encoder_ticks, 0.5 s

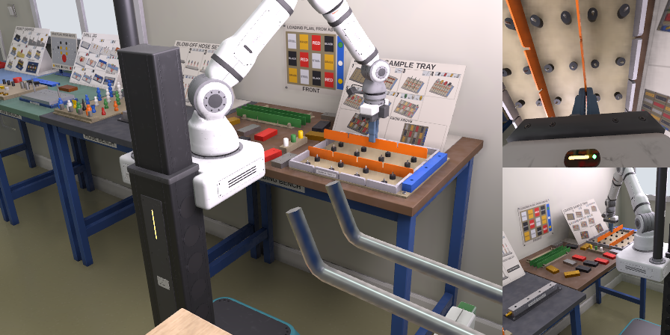R joints 35 39 106 0 35 -123, 487 -304 72, 0 0 -100, 100 -4 0, 3. Torso joints 555. Base. Camera -989 -978 673, 71 58 -40, 61 -79 -6
2451,2487,3254,2045,2450,649,3,555,0,0,2048

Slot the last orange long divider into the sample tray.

2449,2517,3255,2044,2419,645,0,555,0,0,2048
